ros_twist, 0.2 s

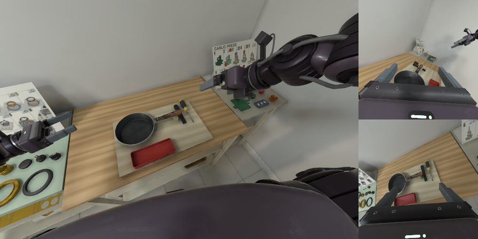R 419 -201 369, 61 31 -73, 7 -94 -34, 110. L 454 336 276, 52 -85 -7, -82 -52 25, 110. Base. Camera 124 -10 633, 59 -12 -80, -19 -98 0

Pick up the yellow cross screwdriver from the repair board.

right_twist: {linear: {x: 0.001, y: -0.005, z: -0.001}, angular: {x: 0.00, y: 0.00, z: 0.00}}
right_gripper: {position: 0.110}
left_twist: {linear: {x: 0.001, y: -0.005, z: 0.001}, angular: {x: 0.00, y: 0.00, z: 0.00}}
left_gripper: {position: 0.110}
cmd_vel: {linear: {x: 0.048, y: -0.101}, angular: {z: 0.39}}
